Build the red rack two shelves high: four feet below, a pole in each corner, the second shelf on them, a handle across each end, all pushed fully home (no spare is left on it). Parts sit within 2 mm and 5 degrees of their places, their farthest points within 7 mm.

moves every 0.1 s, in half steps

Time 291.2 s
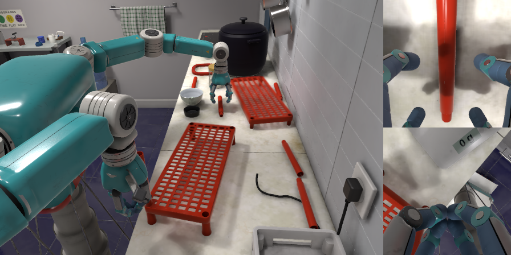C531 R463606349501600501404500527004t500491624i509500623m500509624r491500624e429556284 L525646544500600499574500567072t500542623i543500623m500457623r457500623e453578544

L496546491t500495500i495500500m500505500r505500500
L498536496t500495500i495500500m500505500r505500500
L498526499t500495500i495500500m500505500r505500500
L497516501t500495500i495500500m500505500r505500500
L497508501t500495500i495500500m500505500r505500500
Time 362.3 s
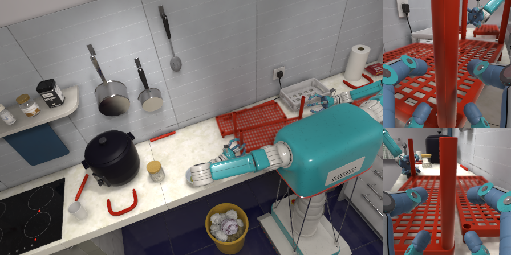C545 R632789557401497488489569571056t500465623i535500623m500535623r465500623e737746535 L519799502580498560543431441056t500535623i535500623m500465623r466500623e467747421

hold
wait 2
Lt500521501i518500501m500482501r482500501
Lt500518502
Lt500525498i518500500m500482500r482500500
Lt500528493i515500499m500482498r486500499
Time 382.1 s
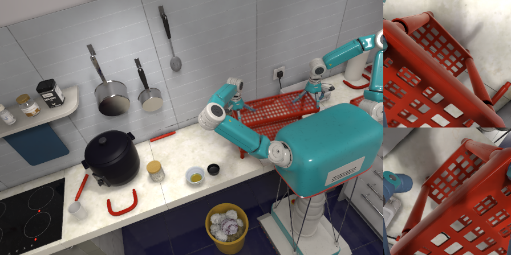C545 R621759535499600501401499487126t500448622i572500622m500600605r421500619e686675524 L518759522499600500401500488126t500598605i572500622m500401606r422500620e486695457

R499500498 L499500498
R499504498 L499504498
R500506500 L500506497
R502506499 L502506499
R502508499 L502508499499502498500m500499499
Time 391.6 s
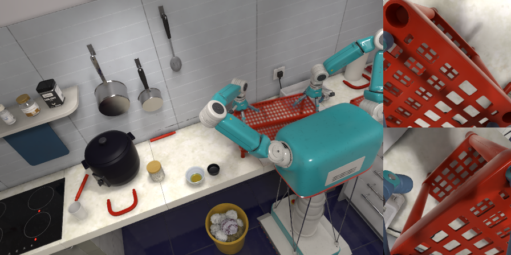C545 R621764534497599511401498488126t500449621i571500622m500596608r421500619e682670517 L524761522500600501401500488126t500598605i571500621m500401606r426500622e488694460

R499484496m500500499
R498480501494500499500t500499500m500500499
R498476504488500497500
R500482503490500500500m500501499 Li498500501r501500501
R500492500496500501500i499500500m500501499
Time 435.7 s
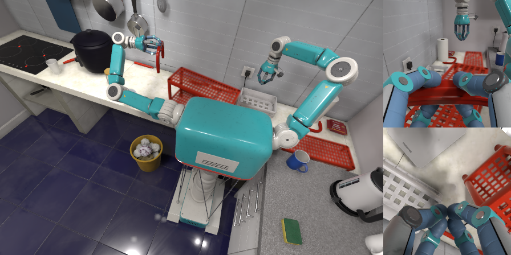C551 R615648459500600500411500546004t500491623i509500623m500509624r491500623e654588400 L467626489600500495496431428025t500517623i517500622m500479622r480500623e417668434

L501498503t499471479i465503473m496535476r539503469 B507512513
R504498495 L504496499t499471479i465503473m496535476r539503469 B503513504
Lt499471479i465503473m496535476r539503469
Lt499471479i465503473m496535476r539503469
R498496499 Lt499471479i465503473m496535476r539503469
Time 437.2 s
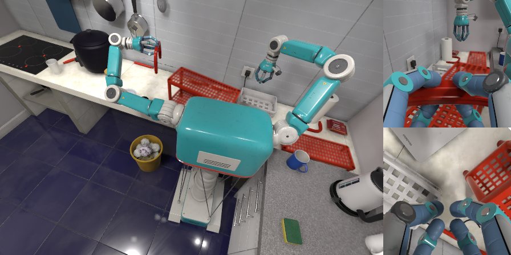C551 R617650463500600499411500545020t500482624i516500623m500516623r484500623e656589403 L465626489600500497498431428025t500517623i517500622m500479622r480500623e417668432

R562544529500510500500t500473500i528500500m500528500r472500500 Lt499471478i465503473m496535476r539503469
R572552532500512500500t500476500i525500500m500525500r475500500 Lt499471478i465503473m496535476r539503469
R577556533502512501500t500484499m500517499 Lt499471479i465503473m496535476r539503469
R581558535503512499500 Lt499471479i465504473m496535476r539503469
R583558535501512498500e543544522 Lt499471479i465504473m496535476r539503469
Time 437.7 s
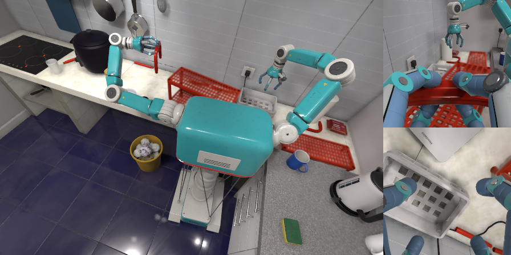C551 R637665473500600500416500554081t500452623i547500623m500547623r453500624e665596408 L465626489600500497498431428025t500517622i517500622m500479622r480500623e417668433

R582556533500512500500i502500500e543548522 Lt499471479i465504473m496535476r539503469
R582556531500512500500e543552518 Lt499471479i465504473m496535476r539503469
R584556519501512498500e543548510 Lt499471479i465504473m496535476r539503469
R586554507503512499500e544544500 Lt499471479i465504473m496535476r539503469
R588552495503512499500e548546488 Lt499471479i465504473m496535476r539503469
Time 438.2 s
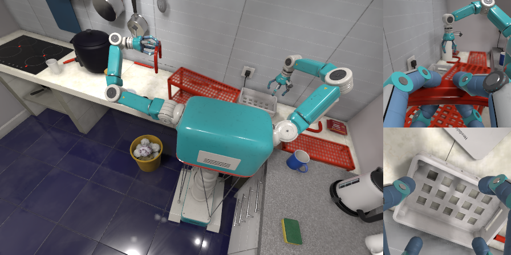C551 R660681480500600500423500564084t500451623i548500623m500549623r452500623e677610411 L465626489600500497498431428025t500517622i517500622m500479622r480500623e417668432

R590552487500514500500e549548480 Lt499471479i465504473m496535476r539503469
R590552481500514500500e548548476 Lt499471479i465504473m496535476r539503469
R589550478503512499500 Lt499471479i465504473m496535476r539503469
R590550475503512499500 Lt499471479i465504473m496535476r539503469
R589548472500512500500e534542473 Lt499471479i465504473m496535476r539503469
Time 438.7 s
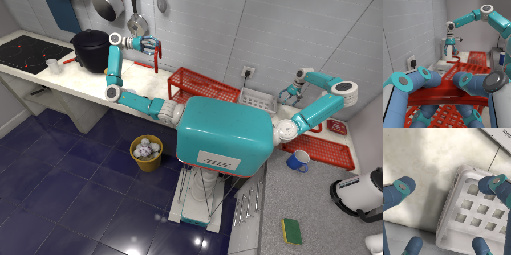C551 R685696475500600501431499573084t500451623i548500623m500549623r452500623e689621405 L465626489600500497498431428025t500517622i517500622m500479622r480500623e417668433

R588546468500512500500e533542471 Lt499471479i465504473m496535476r539503469
R589542459500514500500 Lt499471479i465504473m496535476r539503469
R587536452501514498500 Lt499471479i465504474m496535476r539503469
R584532447501512498500e525530456 Lt499471479i465504474m496535476r539503469
R586530444500512500500 Lt499471479i465504474m496535476r539503469
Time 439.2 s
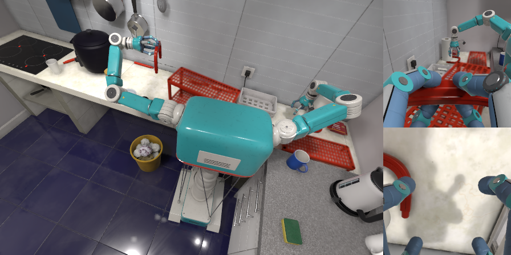C551 R710708463500600501441499581084t500451623i548500623m500549623r452500623e697631395 L465626489600500497498431428025t500517622i517500622m500479622r480500623e417668433

R588528442500514500500 Lt499471479i465504473m496535476r539503469
R587524446500514500500 Lt499471479i465504473m496535476r539503469
R587520452501512498500 Lt499471479i465504474m496535476r539503469
R582520461501512498500 Lt499471479i466504474m496535476r539503469
R571520468500510500500 Lt499471479i466504474m496535476r539504469
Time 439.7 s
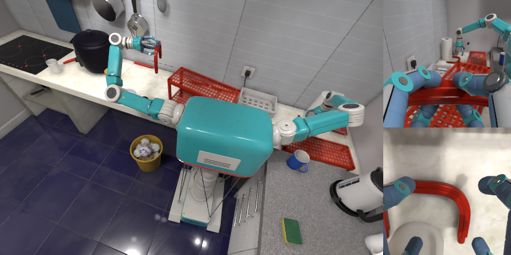C551 R732714451501600501450499587084t500451623i548500623m500549623r452500623e700637390 L465626489600500497498431428025t500517622i517500622m500479622r480500623e417668433

R549518478500508500500 Lt499471479i466504474m496535476r539504469
R530516486 Lt499471479i466504474m496535477r539504469
R514510494 Lt499471479i466504474m496535477r539504469
R505502497 Lt499471479i466504474m496535476r539504469
Lt499471479i466504474m496535476r540504469
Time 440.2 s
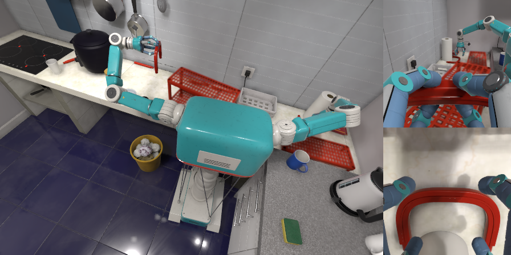C551 R742719447501600501454499589084t500451623i548500623m500549623r452500623e700641391 L465626489600500497498431428025t500517622i517500622m500479622r480500623e417668433

Lt499471479i466504474m496535476r540504469
Rt500503500i498500500m500497500r502500500 Lt499471479i466504474m496535476r540504469
R499512502500502500500t500505500i495500500m500495500r505500500 Lt499471479i466504474m496535476r540504469
R500530506t500505500m500495500 Lt499471479i466504474m496535476r540504469
R501546511502502501500t500505500i495500500m500495500r505500500 Lt499471479i466504474m496535476r540504469
R501554511502502501500t500505500i495500500m500495500r505500500 Lt499471479i466504474m495535476r540504469
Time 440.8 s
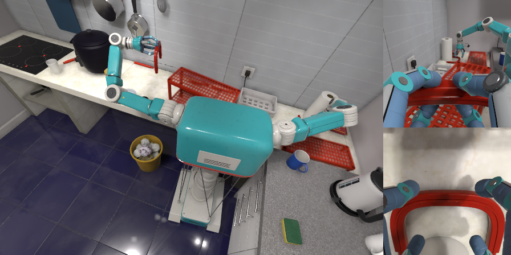C551 R742725448501600501455499589074t500457623i544500623m500544623r456500623e700644394 L465626489600500497498431428025t500517622i517500622m500479622r480500623e417668433

R500550506500502500500t500505500i495500500m500495500r505500500 Lt499471479i466504474m495535476r540504469
R499540502500502500500t500505500i495500500m500495500r505500500 Lt499471479i466504474m495535476r540504469
R500528500t500505500i495500500m500495500r505500500 Lt499471479i466504474m495535476r540504469
R499520497t500505500i495500500m500495500r505500500 Lt499471479i466504474m495535476r540504469
R499510497t500505500i495500500m500495500r505500500 Lt499471479i466504474m495535476r540504469
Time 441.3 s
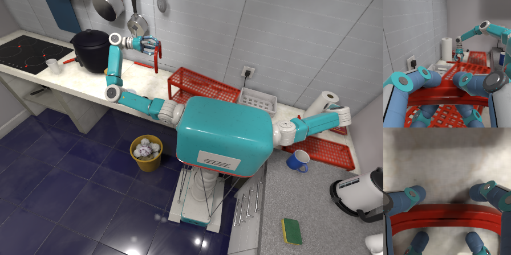C551 R742736449500600501456499590061t500463623i538500623m500538623r462500623e700650398 L465626489600500497498431428025t500517622i517500622m500479622r480500623e417668433

Rt500505500i494500500m500495500r506500500 Lt499471479i466504474m495535476r540504469
Rt500505500i494500500m500495500r506500500 Lt499471479i466504474m495535476r540504469
Rt500504500i494500500m500495500r506500500 Lt499471479i466504474m495535476r540504469
Rt500504500i494500500m500495500r506500500 Lt499471479i466504474m495535476r540504468
Rt500504500i494500500m500495500r506500500 Lt499471479i466504474m495535476r540504468
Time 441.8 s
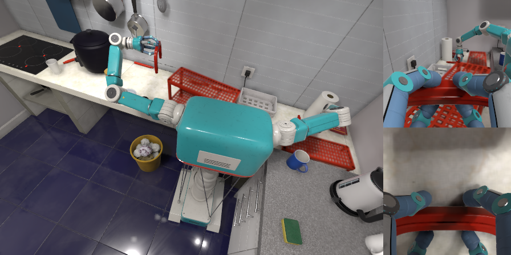C551 R742737449500600501456499590047t500470623i530500623m500531623r470500623e700650398 L465626489600500497498431428025t500517622i517500622m500479622r480500623e417668433

R501496498t500504500i494500500m500495500r506500500 Lt499471479i466504474m495534476r540504468
Rt500504500i494500499m500495500r506500499 Lt499471479i466504474m495534476r540504468
R501496498t500504500i494500499m500495500r506500499 Lt499471479i466504474m495534476r540504468
Rt500504500i494500500m500495500r506500500 Lt499471479i466504474m495534476r540504468
Rt500504500m500495500 Lt499471479i466504474m495534476r540504468
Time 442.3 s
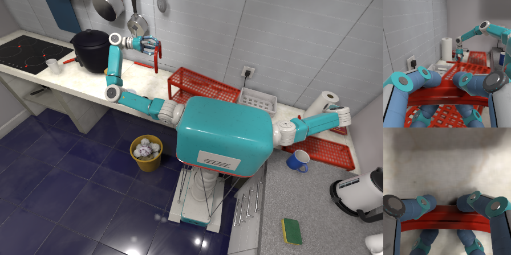C551 R742736449500600501456499590034t500476623i522500623m500524623r478500623e700650398 L465626489600500497498431428025t500517622i517500622m500479622r480500623e417668433

Rt500500501i499500500m500499500r501500500 Lt499471480i466504475m495534477r540504469
R499496496t500510495i484500492m500485493r516500492 Lt499471480i466504475m495534477r540504469
R497492491t500521488i470500480m500470482r531500480 Lt499471479i466504474m495534476r540504468
R495486482500502500500t500529480i461500468m500461470r539500468 Lt499471479i466504474m495534476r540504468
R492476472500504500500t500527482i462500470m500463472r537500470 Lt499471480i466504475m495534477r540504469
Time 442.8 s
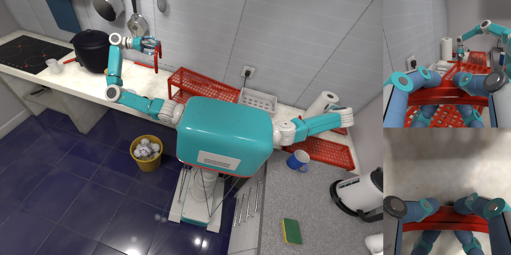C551 R741735446500600501457499590025t500480621i519500622m500519622r482500622e701648396 L465626489600500497498431428025t500517622i517500622m500479622r480500623e417668433

R484470465500504500500t500526483i463500471m500464473r536500471 Lt499471480i466504475m495534477r540504469
R475466467500506500500m500465474r536500472 Lt499471480i466504475m495534477r540504469
R466462476500512500500 Lt499471480i466504475m495534477r540504469
R452458491500522500500 Lt499471480i466504475m495534477r540504469
R440456504500526500500 Lt499471480i466504475m495534477r540504469
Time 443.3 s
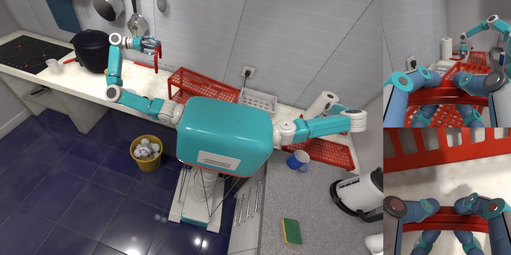C551 R731725441501600501470499595025t500481621i519500622m500519622r482500622e701640383 L465626489600500497498431428025t500517622i517500622m500479622r480500623e417668433

R433458520500522500500 Lt499471480i466504475m495534477r540504469
R427460537500518500500 Lt499471480i466504475m495534477r540504469
R425462549500512500500 Lt499471480i466504475m495534477r540504469
R425464558 Lt499471480i466504475m495534477r540504469
R423464561499492502500 Lt499471480i466504475m495534477r540504469
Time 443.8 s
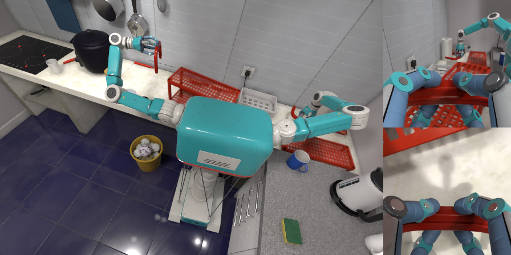C551 R711715453501600501480499598025t500481621i519500622m500519622r482500622e700635384 L465626489600500497498431428025t500517622i517500622m500479622r480500623e417668433

R425462562499480502500 Lt499471480i466504475m495534477r540504469
R428460561500472500500 Lt499471480i466504475m495534477r540504469
R431458558502466501500 Lt499471480i466504475m495534477r540504469
R434460548500464500500 Lt499471480i466504475m495534477r540504469
R437462538500464500500e482482536 Lt499471480i466504475m495534477r540504469
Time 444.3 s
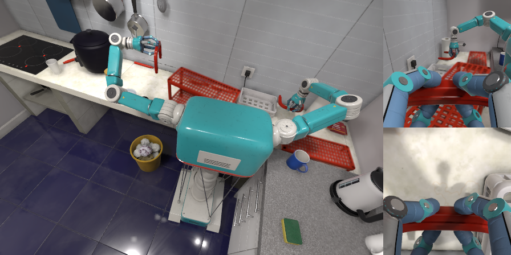C551 R694706467500600501455499589025t500481621i519500622m500519622r482500622e696631397 L465626489600500497498431428025t500517622i517500622m500479622r480500623e417668433

R441464532500462500500e481480532 Lt499471480i466504475m495534477r540504469
R446466525500462500500 Lt499471480i466504475m495534477r540504469
R447466521500464500500 Lt499471480i466504475m495534477r540504469
R448466519500464500500 Lt499471480i466504475m495534477r540504469
R451464516502464501500 Lt499471480i466504475m495534477r540504469
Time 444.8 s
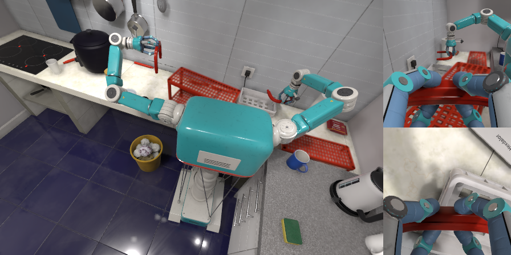C551 R678697474501600501427500568025t500481621i519500622m500519622r482500622e692627404 L465626489600500497498431428025t500517622i517500622m500479622r480500623e417668433

R456466513502464501500 Lt499471480i466504475m495534477r540504469
R461468509499464502500 Lt499471480i466505475m495534477r540504469
R462468507499464502500 Lt499471480i466505475m495534477r540504469
R462466507501464503500 Lt499471480i466505475m495534477r540504469
R465468505501462503500 Lt499471480i466505475m495534477r540504469
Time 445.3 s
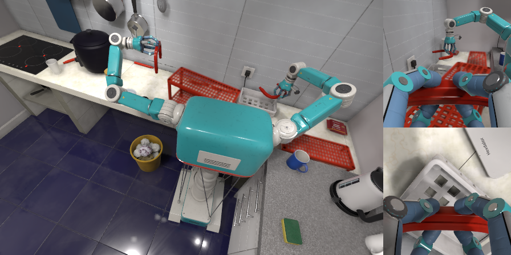C551 R666687478499600502407498536025t500481621i519500622m500519622r482500622e689624408 L465626489600500497498431428025t500517622i517500622m500479622r480500623e417668433

R465468505502462501500 Lt499471480i466505475m495534477r540504469
R465468505500464500500 Lt499471480i466505475m495534477r540504469
R465468505499464502500 Lt499471480i466505475m495534477r540504469
R467470504501464503500 Lt499471480i466505475m495534477r540504469
R472472502501464503500e489488507 Lt499471480i466505475m495534477r540504469
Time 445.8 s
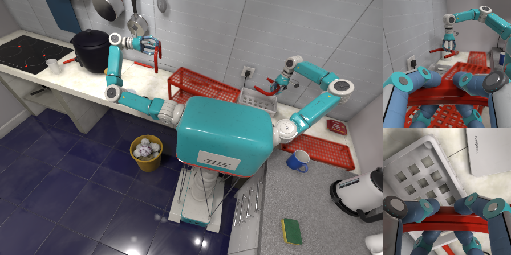C551 R657679479497600502400497501025t500481621i519500622m500519622r482500622e686622411 L465626489600500497498431428025t500517622i517500622m500479622r480500623e417668433

R475472500503464503500 Lt499471480i466505475m495534477r540504469
R480474498503464503500 Lt499471480i466505475m495534477r540504469
R482476496503464503500 Lt499471480i467505475m495534477r540504469
R483478494505464504500 Lt499471479i467505475m494534477r540504468
R483476494505464504500 Lt499471479i467505475m494534477r540504468
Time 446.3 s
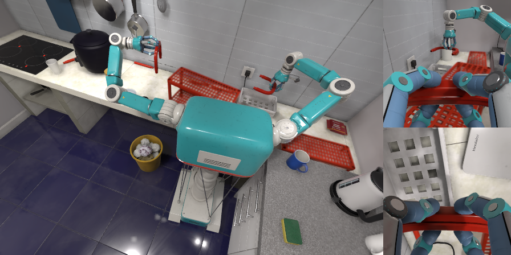C551 R651673479494600504406495466025t500481621i519500622m500519622r482500622e685621411 L465626489600500497498431428025t500517622i517500622m500479622r480500623e417668433

R485476495503464503500 Lt499471479i467505475m494534477r540504468
R485478495503464503500 Lt499471480i467505475m494534477r540504469
R483478494505464504500 Lt499471479i467505475m494534477r540504468
R483478494505464504500 Lt499471479i467505475m494534477r540504468
R483476494503464503500 Lt499471479i467505475m494534477r540504468
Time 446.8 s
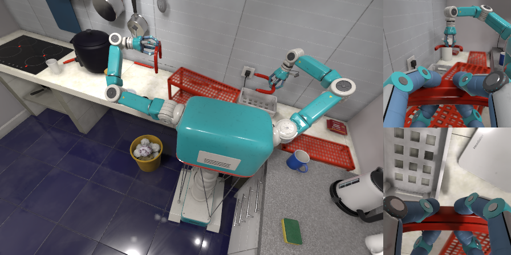C551 R646668478489599505423495436025t500481621i519500622m500519622r482500622e685620411 L465626489600500497498431428025t500517622i517500622m500479622r480500623e417668433

R485476495503464503500 Lt499471479i467505475m494534477r540504468
R484478497505464504500 Lt499471479i467505475m494534477r540504468
R485478495503464503500 Lt499471479i467505475m494534477r540504468
R483476494503464503500 Lt499471479i467505475m494534477r540504468
R485480495503470503500e496494501 Lt499471479i467505475m494534477r540504468
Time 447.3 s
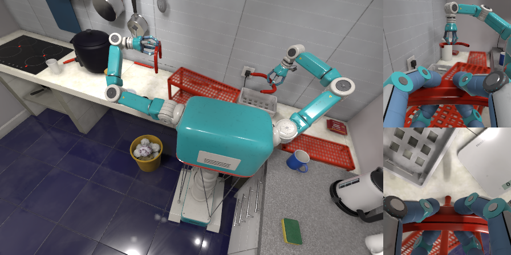C551 R642662477485599504450496414025t500481621i519500622m500519622r482500622e684620412 L465626489600500497498431428025t500517622i517500622m500479622r480500623e417668433

R492488498501484503500i463499472m501465474r536499472 Lt499471479i467505475m494534477r540504468
Ri463499472m501465474r536499472 Lt499471479i467505475m494534477r540504468
R501498498i463499472m501465474r536499472 Lt499471479i467505475m494534477r540504468
Ri463499472m501465474r536499472 Lt499471479i467505475m494534477r540504468
R499494497502494501500i463499472m501465474r536499472 Lt499471479i467505475m494534477r540504468
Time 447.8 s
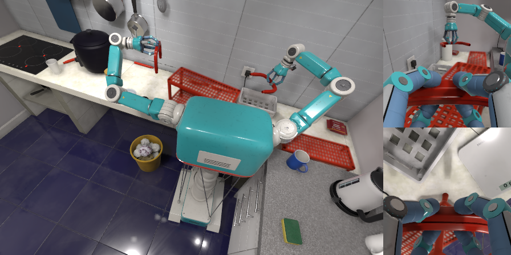C551 R641661477484599503454496411025t500481621i519500622m500519622r482500622e684620412 L465626489600500497498431428025t500517622i517500622m500479622r480500623e417668433

R490486497504480501500i463499472m501465474r536499472 Lt499471479i467505475m494534477r540504468
R485480495503470503500i463499472m501465474r536499472 Lt499471479i467505475m494534477r540504468
R482478496505466504500i463499472m501465474r536499472 Lt499471479i467505475m494534477r540504468
R480478496508464507500i463499472m501465474r536499472 Lt499471480i467505476m494534478r540504469
R478478495513466511500i463499472m501465474r536499472 Lt499471480i467505476m494534478r540504469
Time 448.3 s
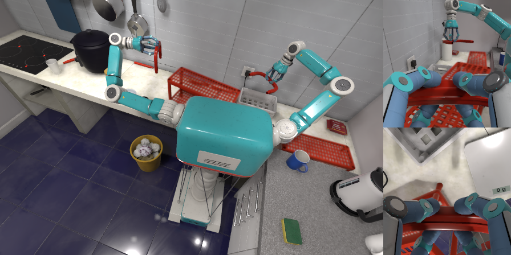C551 R637656476479598504482500402025t500481621i519500622m500519622r482500622e683620413 L465626489600500497498431428025t500517622i517500622m500479622r480500623e417668433

R478480495515470511500i463499472m501465474r536499472 Lt499471479i467505475m494534477r540504468
R478480497517470512500i463499472m501465474r536499472 Lt499471479i467505475m494534477r540504468
R476480496517470514500i463499472m501465474r536499472 Lt499471480i467505476m494534478r540504469
R476480496517470514500i463499472m501465474r536499472 Lt499471480i467505476m494534478r540504469
R478480497517470514500i463498472m501465474r536498472 Lt499471480i467505476m494534478r540504469
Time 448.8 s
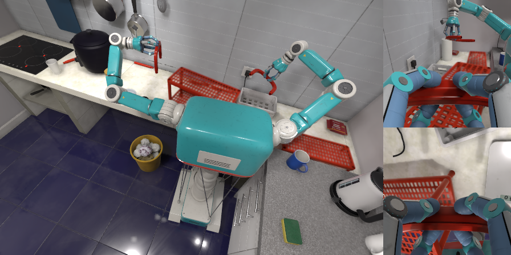C551 R631652476467594511508514401025t500481621i519500622m500519622r482500622e686621411 L465626489600500497498431428025t500517622i517500622m500479622r480500623e417668433

R478480497517470512500i463498472m501465474r536498472 Lt499471480i467505476m494534478r540504469
R476480496515470511500i463498472m501465474r536498472 Lt499471480i467505476m494534478r540504469
R476480496515470513500i463498472m501465474r536498472e503502499 Lt499471480i467505476m494534478r540504469
R478480497517470514500i463498471m501465474r536498471 Lt499471480i467505476m494534478r540504469
R478480497517470512500i463498471m501465474r536498471 Lt499471480i467505476m494534478r540504469
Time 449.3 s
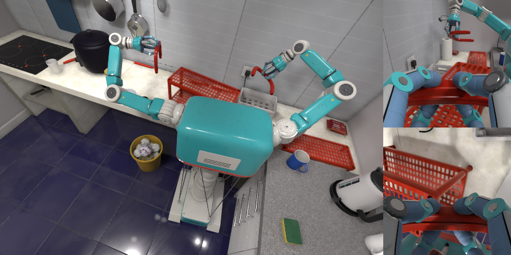C551 R623646475452586513535533412025t500481621i519500622m500519622r482500622e687623410 L465626489600500497498431428025t500517622i517500622m500479622r480500623e417668432

R478480497515470513500i463498471m501465474r536498471 Lt499471480i467505476m494534478r540505469
R475480498515468513500i463498472m501465474r536498472 Lt499471480i467505476m494534478r540505469
R475480498517468512500i463498472m501465474r536498472 Lt499471480i467505476m494534478r540505469
R476482496517470512500i463498471m501465474r536498471 Lt499471480i467505476m494534478r540505469
R476482496517470514500i463498471m501465474r536498471 Lt499471480i467505476m494534478r540505469
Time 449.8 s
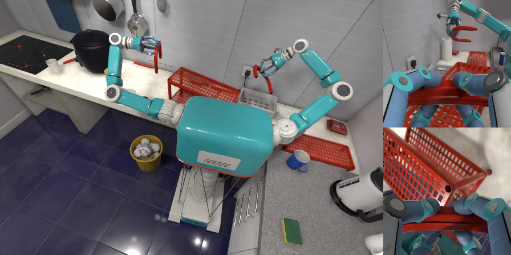C551 R617642475440579510552549430025t500481621i519500622m500519622r482500622e687626413 L465626489600500497498431428025t500517622i517500622m500479622r480500623e417668432

R477480499517470514500i463498471m501465474r536498471 Lt499471480i467505476m494534478r540505469
R477480499517470514500i463498471m501465474r536498471 Lt499471480i467505476m494534478r540505469
R475482500517472512500i463498471m501465474r536498471 Lt499471480i467505476m494534478r540505469
R472484502521476513500i463498471m501465474r536498471 Lt499471480i467505476m494534478r540505469
R470486503527482515500i463498471m501465474r536498471 Lt499471480i467505476m494534478r540505469
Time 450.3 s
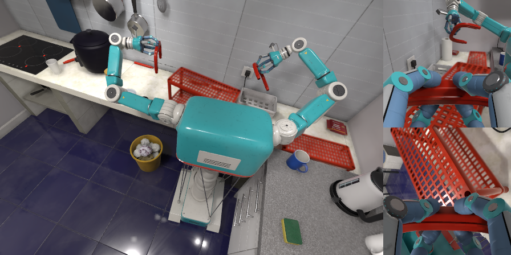C551 R610637475429570505561566456025t500481621i519500622m500519622r482500622e686630418 L465626489600500497498431428025t500517622i517500622m500479622r480500623e417668432

R467488504529486516500i463498471m501465474r536498471 Lt499471480i467505476m494533478r540505469
R467490506531488516500i463498471m501465474r536498471 Lt499471480i467505476m494533478r540505469
R467490506531488516500i463498471m501465474r536498471 Lt499471480i467505476m494533478r540505469
R467490506531488516500i463498471m501465474r536498471 Lt499471480i467505476m494533478r540505469
R466490508531486516500i463498471m501465474r536498471e499516508 Lt499471480i467505476m494533478r540505469
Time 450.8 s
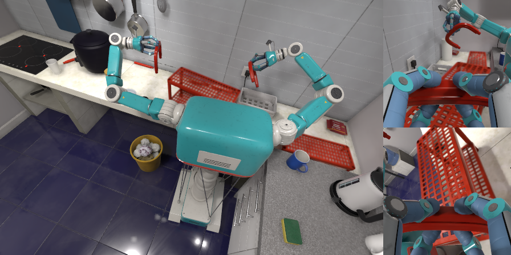C551 R599635478417554514552584488025t500481621i519500622m500519621r482500622e687635419 L465626489600500497498431428025t500517622i517500622m500479622r480500623e417668432

R466490508531486514500i463498471m501465474r536498471e499520510 Lt499471480i467505476m494533478r540505469
R466488508531488514500i463498471m501465474r536498471e498526514 Lt499471480i467505476m494533478r540505469
R467488506531488516500i463498471m501465474r536498471e497530516 Lt499471480i467505476m494533478r540505469
R467490506531486516500i463498471m501465474r536498471e494530519 Lt498471480i467505476m494533478r540505469
R466490508531488516500i463498471m501465474r536498471 Lt498471480i467505476m494533478r540505469
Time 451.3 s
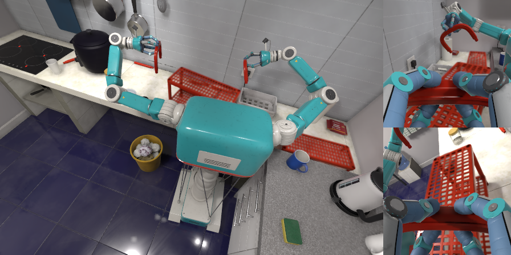C551 R590632480408536517539590520025t500481621i519500622m500519621r482500622e685642423 L465626489600500497498431428025t500517622i517500622m500479622r480500623e417668433

R464490507531488516500i463498471m501465474r536498471 Lt498471480i467505476m494533478r540505468
R466490508531486516500i463498471m501465474r536498471 Lt498471480i467505476m494533478r540505468
R466490508531486516500i463498471m501465474r536498471 Lt498471480i467505476m494533478r540505468
R465490510531488516500i463498471m501465474r536498471 Lt498471480i467505476m494533478r540505468
R466490508531488516500i463498471m501465474r536498471 Lt498471480i467505476m493533478r540505468
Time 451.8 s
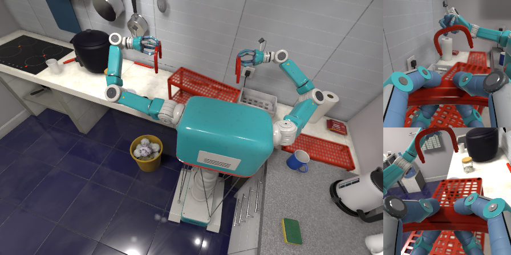C551 R580629483402518513522584550025t500481621i519500622m500519621r482500622e680652431 L465626489600500497498431428025t500517622i517500622m500479622r480500623e417668432

R466488508531488516500i463498471m501465474r536498471 Lt498471480i467505476m493533478r540505468
R468490509529488516500i463498471m501465474r536498471 Lt498471480i467505476m493533478r540505468
R470490507527488515500i463498471m501465474r536498471 Lt498471480i467505476m493533478r540505468
R473492506524490512500i463498471m501465474r536498471 Lt498471480i467506476m493533478r540505468
R480494504518494508500i463498471m501465474r536498471 Lt498471480i467506476m493533478r540505468
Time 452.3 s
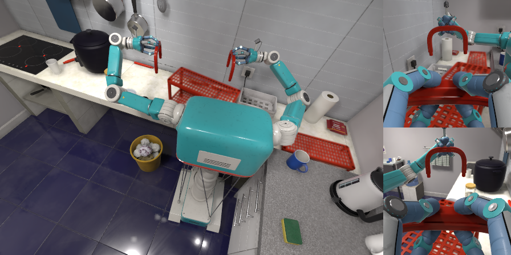C551 R572627485400503505505570571025t500481621i519500622m500519621r482500622e671663439 L465626489600500497498431428025t500517622i517500622m500479622r480500623e417668432

R487494500511496506500i463498471m501465474r536498471 Lt498471480i467506476m493533478r540505468
Ri463498471m501465474r536498471 Lt498471480i468506476m493533478r540505468
Ri463498471m501465474r536498471 Lt498471480i468506476m493533478r540505468
Ri463498471m501465474r536498471 Lt498471480i468506476m493533478r540505468
Ri463498471m501465474r536498471 Lt498471480i468506476m493533478r540505468
Ri463498471m501465474r536498471 Lt498471480i468506476m493533478r540505468 B499500499
